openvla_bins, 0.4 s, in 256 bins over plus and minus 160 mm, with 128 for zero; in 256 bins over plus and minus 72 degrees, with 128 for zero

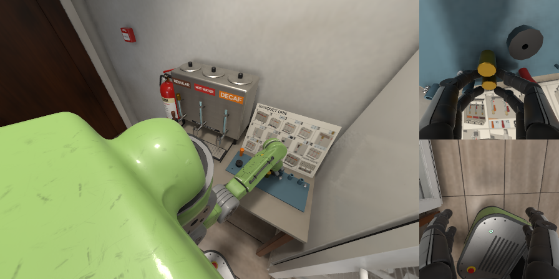R 288 872 637, 5 79 61, -52 54 -66, 126, tips 18 -74 147, 18 74 147, -18 74 147, -18 -74 147. L 342 161 822, 30 48 82, -63 -55 55, 20, tips 18 20 146, 18 -16 145, -18 -17 145, -18 18 145. Base. Head 58 46. Camera 1501, 0 -70 -72

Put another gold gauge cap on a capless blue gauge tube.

128 128 128 128 128 128 255 128 128 128 128 128 128 128 128 128 128 128 128 128 129 129 128 128 128 47 128 127 129 128 126 129 128 126 129 128 129 129 128 128 128 128 128
